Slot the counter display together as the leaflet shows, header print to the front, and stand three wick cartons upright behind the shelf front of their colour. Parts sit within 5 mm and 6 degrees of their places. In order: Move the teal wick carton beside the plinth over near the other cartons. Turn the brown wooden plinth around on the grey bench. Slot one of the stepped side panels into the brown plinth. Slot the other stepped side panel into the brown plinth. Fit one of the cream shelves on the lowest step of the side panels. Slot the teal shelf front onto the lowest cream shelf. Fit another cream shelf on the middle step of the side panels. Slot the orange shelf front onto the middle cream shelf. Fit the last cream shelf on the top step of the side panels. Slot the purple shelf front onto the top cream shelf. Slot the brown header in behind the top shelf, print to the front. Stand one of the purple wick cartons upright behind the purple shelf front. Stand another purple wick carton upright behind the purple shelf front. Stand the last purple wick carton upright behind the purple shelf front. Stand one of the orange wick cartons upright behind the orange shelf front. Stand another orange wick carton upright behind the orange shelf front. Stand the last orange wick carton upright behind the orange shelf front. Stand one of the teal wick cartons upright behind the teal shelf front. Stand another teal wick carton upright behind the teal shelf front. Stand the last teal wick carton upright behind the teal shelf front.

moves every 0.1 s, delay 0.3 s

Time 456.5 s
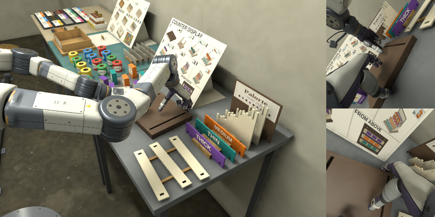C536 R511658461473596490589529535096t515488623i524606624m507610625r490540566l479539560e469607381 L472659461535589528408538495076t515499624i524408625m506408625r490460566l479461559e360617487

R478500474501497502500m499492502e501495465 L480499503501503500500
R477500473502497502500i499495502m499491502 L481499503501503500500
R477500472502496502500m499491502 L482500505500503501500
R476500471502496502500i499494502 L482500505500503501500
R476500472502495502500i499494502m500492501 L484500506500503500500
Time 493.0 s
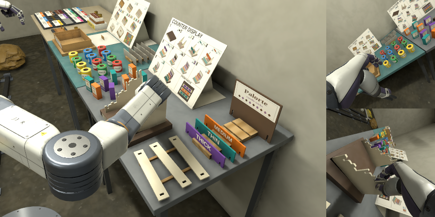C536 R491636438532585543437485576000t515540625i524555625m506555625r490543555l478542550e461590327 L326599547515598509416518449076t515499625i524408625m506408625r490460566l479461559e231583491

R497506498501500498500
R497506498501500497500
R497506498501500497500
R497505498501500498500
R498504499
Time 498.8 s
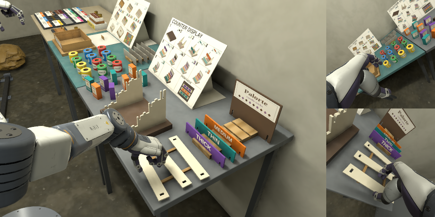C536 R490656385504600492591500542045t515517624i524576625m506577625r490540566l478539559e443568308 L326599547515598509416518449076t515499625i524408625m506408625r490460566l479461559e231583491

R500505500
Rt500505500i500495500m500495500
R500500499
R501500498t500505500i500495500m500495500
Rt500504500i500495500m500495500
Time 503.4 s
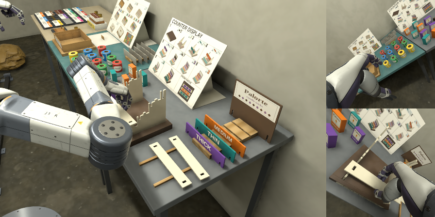C536 R459645445505600493583500555029t514524624i523568625m506568625r490543556l478542551e469606358 L326599547515598509416517449076t515499625i524408625m506408625r490460566l479461559e231583491

hold
hold
R503503500500501500500
R505505501500503501500
R504506501
R501504501
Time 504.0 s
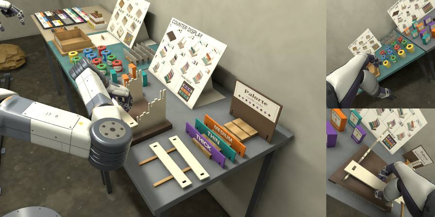C536 R460648446505600493583500555029t514524624i523568625m506568625r490543556l478542551e469607358 L326599547515598509416518449076t515499625i524408625m506408625r490460566l479461559e231583491

R500503500
R500502500
R500502502
R499502503
R499501503
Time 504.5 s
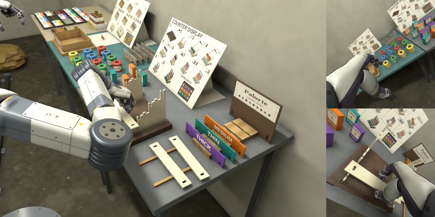C536 R461649446504600493585500553029t514524624i523568625m506568625r490543556l478542551e469608359 L326599547515598509416518449076t515499625i524408625m506408625r490460566l479461559e231583491

R499501503
R499500503 L500500500
Rt503516496
R499501502
hold
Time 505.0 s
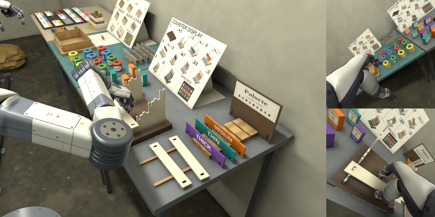C536 R461650447504600492585501553029t513524624i523568625m506568625r490543556l478542551e469609360 L326599547515598509416518449076t515499625i524408625m506408625r490460566l479461559e231583491

R500502499
R502502497
R503502496
R503500496
R502500497
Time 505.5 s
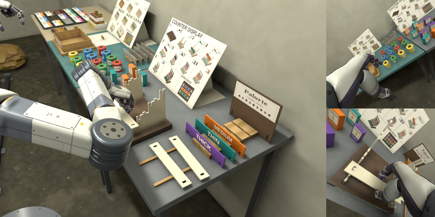C536 R461650447504600493585501553029t514524624i523568625m506568625r490543556l478542551e469609360 L326599546515598509416518449076t515499625i524408625m506408625r490460566l479461559e231583491

R501500498
hold
R501501499
R499501501
R498502503
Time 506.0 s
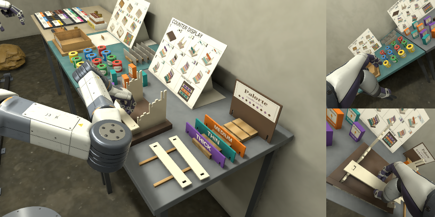C536 R461651446504600493585500553029t515524624i523568625m506568625r490543556l478542551e468608358 L326599547515598509416518449076t515499625i524408625m506408625r490460566l479461559e231583491

hold
hold
hold
Rt501513497i499494498m500495498
Rt500504499i500498499m500498499
Rt500499500i500501500m500501500
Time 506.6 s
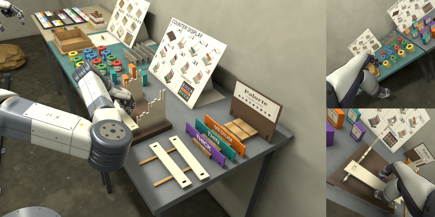C536 R461651447504600493585500553029t515524624i523568625m506568625r490543556l478542551e468609359 L326599547515598509416518449076t515499625i524408625m506408625r490460566l479461559e231583491

Rt500497500i500503500m500503500
Rt500497500i500504500m500504500
Ri500503500m500503500
Ri500503500m500502500r500499502l500499501
Rm500501500r500496503l501498505
R500499500m500501500r500499505l500499504
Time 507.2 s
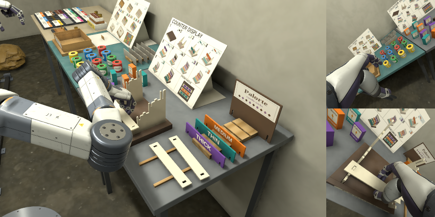C536 R461651447504600493585500553036t514521624i523571625m506572625r490543556l478542551e468609359 L326599547515598509416518449076t515499625i524408625m506408625r490460566l479461559e231583491

R500494500r500499504l501498504
R501487498r500501505l500499504
R506479490501500500500r500499505l501499504
R513474479502500500500l500501503
R522472469503500500500r500500502l500500502
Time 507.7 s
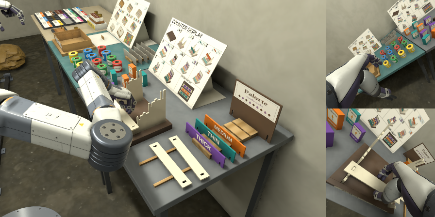C536 R461650447504600493585500553039t514520624i523573625m506573625r490541561l478539555e469609359 L326599547515598509416518449076t515499625i524408625m506408625r490460566l479461559e231583491

R528474463503501500500t501505500i500495500m500495500r500500501l500500501
R535478463t501503500i500497500m500497500r500500501
R540483468501500501500t501505500i500498500r500500499l501500499
R547488474501500501500i500497500m500496500r500500501l501500500
R550493479t500508500i500496500
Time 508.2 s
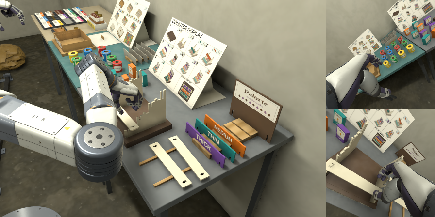C536 R471637434504600497585498552035t515522624i523571625m506571625r490540565l478539559e467599344 L326599546515598509416518449076t515499625i524408625m506408625r490460566l479461559e231583491

R553499484501501500500t500503500m500496500r500500501l500500501
R554503487t500503500i500496500m500496500
R555508491501500499500t500503500i500496500m500496500
R554511494502500499500i500496500
R554514497t500501500i500499500m500499500
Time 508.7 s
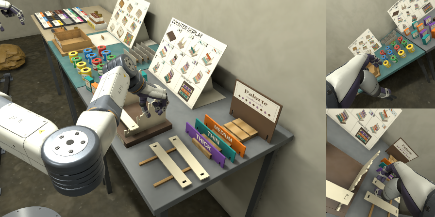C536 R495633422503600498585499552023t515528624i523567625m506566625r490540566l479539560e461588328 L326599546515598509416518449076t515499625i524408625m506408625r490460566l479461559e231583491

R554514498t500508498i500496499m500496499r500500498l500500498
R553515498501500500500t500501500i500499500m500499500r500500499l500500499e509512519
R553515498t500507498i500496499m500497499r500500498l500500498e509511521
R550514498501501499500t500496501i500502501m500501501r500500501l500500501
R544513499501501499500t500497501i500501501m500502501
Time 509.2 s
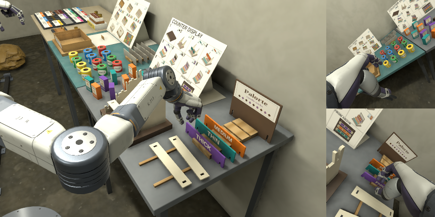C536 R520638420503600500585498552016t515531624i523563625m506562625r490540566l479539560e463591331 L326599546515598509416518449076t515499625i524408625m506408625r490460566l479461559e231583491

R532509500i500502501m500502501
R521506500
hold
R503500500
hold
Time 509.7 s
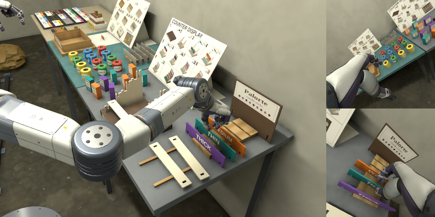C536 R544645419503600501586497551016t515531624i523562626m506562625r490540566l478539560e467597342 L326599547515598509416518449076t515499625i524408625m506408625r490460566l479461559e231583491

hold
hold
R500504501501500500500
R500509501
R501515502501499500500
R501519502
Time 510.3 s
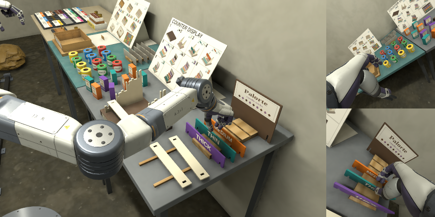C536 R545645419503600501586497551016t515531624i523562626m506562625r490540566l478539560e468598344 L326599547515598509416518449076t515499625i524408625m506408625r490460566l479461559e231583491

R500518501
R500512500t500505500i500494500m500495500
hold
R501501498t500505500i500494500m500495500
Rt500504500i500493500m500495500
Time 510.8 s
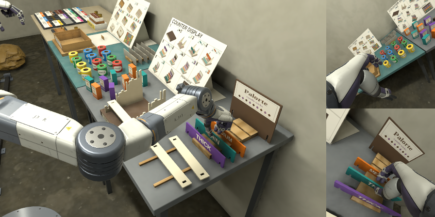C536 R546652420503600502585496552016t515531624i523562626m506562625r490540566l478539560e468600345 L326599547515598509416518449076t515499625i524408625m506408625r490460566l479461559e231583491

R501500499t500504500i500494500m500495500
Rt500504500m500495500
Rt500503499i499496498m500499499
Rt500509497i499494498m500498498r500500498l500500498
Rt501514495i498492497m499495497r500500497l501500497
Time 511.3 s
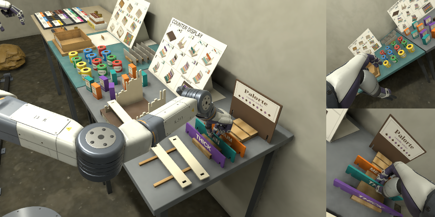C536 R546654419503600503585496552003t515537625i524554627m506555626r490540566l478539560e467600345 L326599547515598509416518449076t515499625i524408625m506408625r490460566l479461559e231583491

Rt501515494i498492497m499495497
Rt501515494i497490496m499493497r500500497l501501497
R500497500r500500497
R500493500t502515495l501500498
R500487500r500500497l500500498
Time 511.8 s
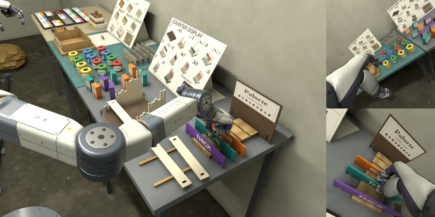C536 R546654419503600503585496552000t515538624i524553626m506554625r490540563l479539557e467600345 L326599547515598509416518449076t515499625i524408625m506408625r490460566l479461559e231583491

R500483500
R500484500m500495498r500501497l500500498
R500489500
R500494500m500494497l500501498
Rr499501498
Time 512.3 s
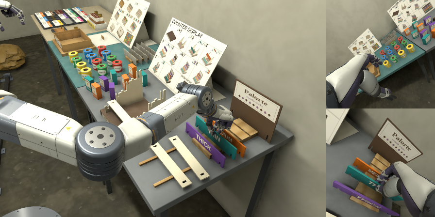C536 R546649419503600503585496552000t515538624i524553626m506553625r490540559l479540554e468599345 L326599547515598509416518449076t515499625i524408625m506408625r490460566l479461559e231583491

hold
hold
R495496500r500502499l500501499
R490490499
R481480497
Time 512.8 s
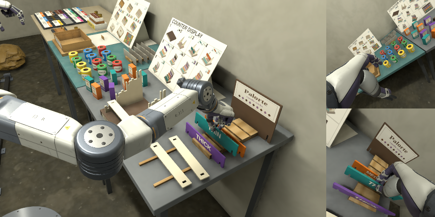C536 R546646419503600503585496552000t515538624i524553626m506553625r490541557l478541551e468598344 L326599547515598509416518449076t515499625i524408625m506408625r490460566l479461559e231583491

R473471496
R465464495501500500500
R462460495
R460460496
R458462498
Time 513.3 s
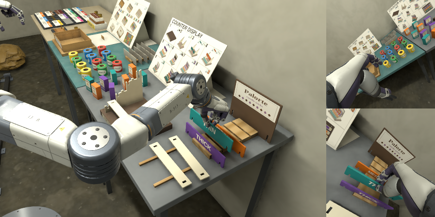C536 R541641419503600503585496552000t515538624i524553626m506553625r490543556l478542551e466595339 L326599547515598509416518449076t515499625i524408625m506408625r490460566l479461559e231583491

R455467500
R452472503
R449480508499500500500
R447488513
R447498517500500500500
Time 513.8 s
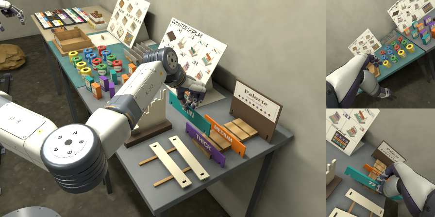C536 R519620417504600503585495552000t515538624i524553626m506553625r490543556l478542551e461587328 L326599547515598509416518449076t515499625i524408625m506408625r490460566l479461559e231583491

R448505520
R449511522500500500500
R451515523
R451517524e513514528
R451518524499500500500e514516534 Le500501500
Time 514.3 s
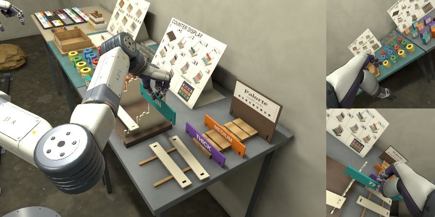C536 R492616423505600503585494552000t515538624i524553626m506553625r490543556l478542551e461586327 L326599547515598509416518449076t515499625i524408625m506408625r490460566l479461559e231583491

R453520525
R455523525500499499500
R463526524
R471529521
R484525513
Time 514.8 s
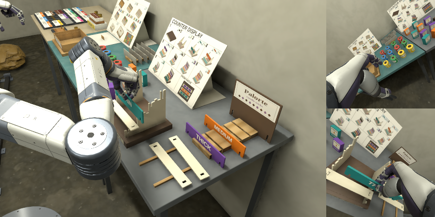C536 R468624435506600503586494551000t515538624i524553626m506553625r490543556l478542551e467594342 L326599546515598509416518449076t515499625i524408625m506408625r490460566l479461559e231583491

R494519505
R499510500
hold
hold
hold
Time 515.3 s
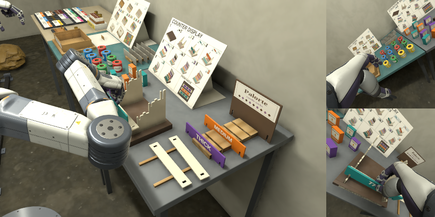C536 R456636443507600503585493552000t515538624i524553626m506553625r490543556l478542551e469604356 L326599547515598509416518449076t515499625i524408625m506408625r490460566l479461559e231583491

R501503500500500501500
R502506500
R502509500
R501510501
R501510501
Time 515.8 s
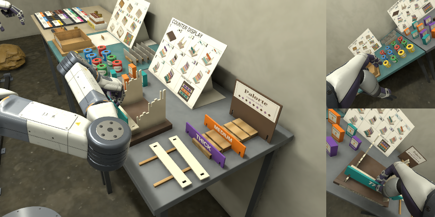C536 R456638443506600503585494552000t515538624i524553626m506553625r490543556l478542551e469604355 L326599547515598509416518449076t515499625i524408625m506408625r490460566l479461559e231583491

R502509501
R501509501
R501509500
R500509500
R500509500
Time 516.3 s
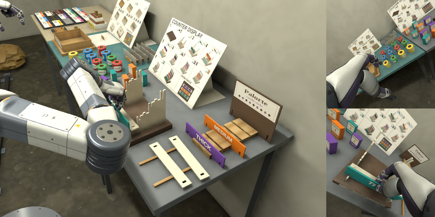C536 R456643444506600503585494552000t515538624i524553626m506553625r490543556l478542551e469606354 L326599547515598509416518449076t515499625i524408625m506408625r490460566l479461559e231583491

R500510500
R500509500
R500506499
hold
hold
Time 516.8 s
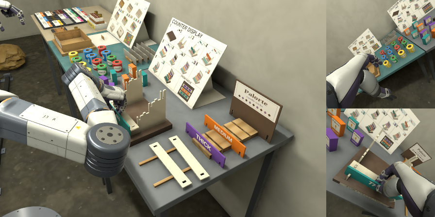C536 R456647444506600503585494552000t515538624i524553626m506553625r490543556l478542551e468607353 L326599547515598509416518449076t515499625i524408625m506408625r490460566l479461559e231583491

hold
Rt501508498i499495499m500497499
Rt501500500i500499500m500499500
Rt500498500i500503500m500502500
Rt500496499i500505500m500504499
Rt500495499i500511499m500508499r500499502l500499501
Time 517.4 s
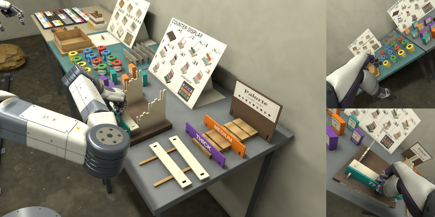C536 R456648443506600503585494552000t515538624i524553626m506553625r490543556l478542551e468608353 L326599547515598509416518449076t515499625i524408625m506408625r490460566l479461559e231583491

Rt500494499i501512499r500497503l501498505
Rt500498501i500511499m500504501r500499505l500499504
Rt500501501i500504499r500499504l501498504
R500497501i500499500r500501505l500499504
R500491500i500497500r500499505l501499504e501494503
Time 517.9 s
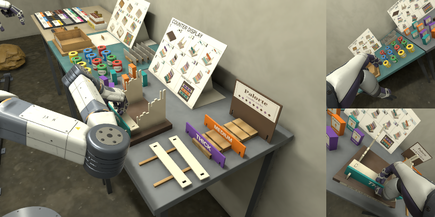C536 R456648443506600503585494552016t515530624i524561626m506561625r490541558l478540553e468608353 L326599546515598509416518449076t515499625i524408625m506408625r490460566l479461559e231583491

R504484495r500499504l500501503e501488496
R512478486r500499503l501500502
R521475477499501501500t500489500i500511500m500511500l500500501
R528477468499501502500t500484500i500515500m500515500
R533485462
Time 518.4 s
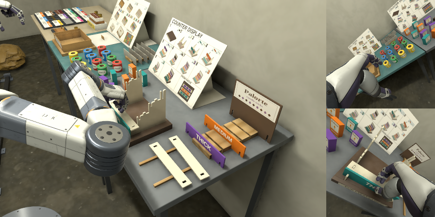C536 R458644442506600503585494552014t515532625i523562626m506561626r490540565l479539559e468605353 L326599547515598509416518449076t515499625i524408625m506408625r490460566l479461559e231583491

R536495460499500502500
R537504460499500502500
R538510461499500502500
R537515462499500502500
R537519464
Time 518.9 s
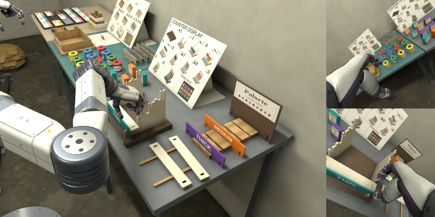C536 R473637425503600501586497551044t515517625i523576626m507576626r490540566l478539560e463591331 L326599546515598509416518449076t515499625i524408625m506408625r490460566l479461559e231583491

R536521465
R537524466500501500500e488488488
R535523468e491493491
R532522471
R525518476
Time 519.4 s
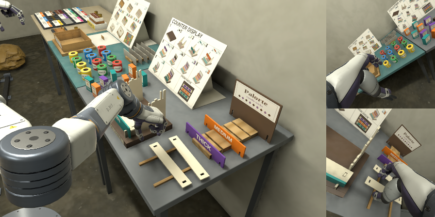C536 R491646407500600500586500552045t515516625i523577626m507576626r490540566l478539560e452577316 L326599546515598509416518449076t515499625i524408625m506408625r490460566l479461559e231583491

R517512484
R509506491
R504503497
hold
hold
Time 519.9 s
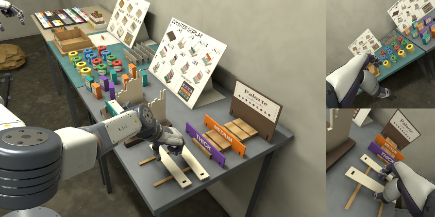C536 R504654395500600500586500551045t515516625i523577626m507576626r490540566l478539560e450574313 L326599546515598509416518449076t515499625i524408625m506408625r490460566l479461559e231583491

hold
R500503501
R500508502500499500500
R500514502
R501518502
R501516501
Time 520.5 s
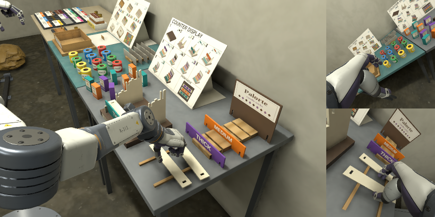C536 R505655395500600500586500551045t515516625i523577626m507576626r490540566l478539560e450574313 L326599547515598509416518449076t515499625i524408625m506408625r490460566l479461559e231583491

R500512501
hold
R500502500t500507500i500494500m500494500
R501500499
R501500498i500494500m500494500
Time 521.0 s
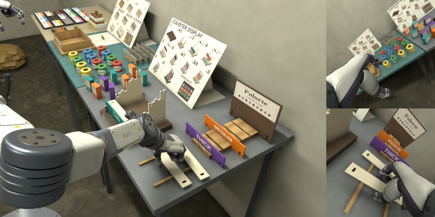C536 R505662396500600500586500552045t515516625i523577626m507576626r490540566l478539560e452577315 L326599547515598509416518449076t515499625i524408625m506408625r490460566l479461559e231583491

Rt500506500i500494500m500494500
Rt500505500i500494500m500494500
Rt500502499i500499499m500499499
Rt500508498i500497499m500497498r500500499
Rt501516496i499494498m499494497r500500497l501500497
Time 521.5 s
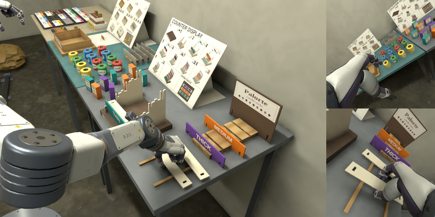C536 R505663395500600500586500552032t515523625i524570626m507570626r490540566l478539560e452577315 L326599547515598509416518449076t515499625i524408625m506408625r490460566l479461559e231583491

Rt502519495i499491498m499491497
Rr500500497
Rr500500497l501501497
Rr500500497
Rt501517496r500500497
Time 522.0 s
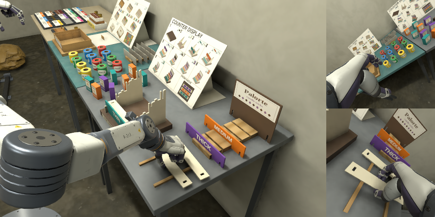C536 R505663395500600500586500552029t515524624i524569625m506569625r490540564l479539557e452577315 L326599547515598509416518449076t515499625i524408625m506408625r490460566l479461559e231583491

R500497500r500500497l500500498
R500493500
R500487500r500501497l500500498
R500483500
R500484500
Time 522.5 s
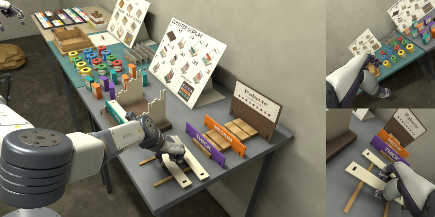C536 R505663395500600500586500552029t515525624i524569625m506569625r490540560l479540554e452577315 L326599547515598509416518449076t515499625i524408625m506408625r490460566l479461559e231583491

R500489500r499501499l500501499
R500495500
R500498500
Rr500502499l500501499
hold
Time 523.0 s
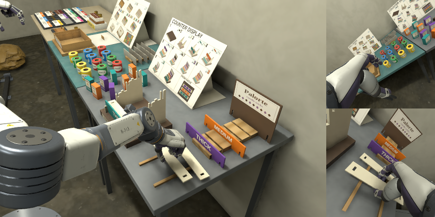C536 R505656395500600500586500552029t515525624i524569625m506569625r490541557l479540552e450575314 L326599547515598509416518449076t515499625i524408625m506408625r490460566l479461559e231583491

hold
R496495502
R491489504
R483478508500499500500
R475469513
R469464520
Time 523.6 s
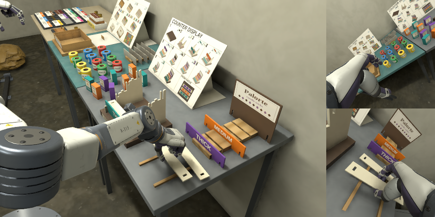C536 R505655395500600500586500552029t515525624i524569625m506569625r490543556l478542551e450574313 L326599547515598509416518449076t515499625i524408625m506408625r490460566l479461559e231583491

R467465527500499501500
R468473536
R470481543
R472488549500499500500
R474491551500498500500
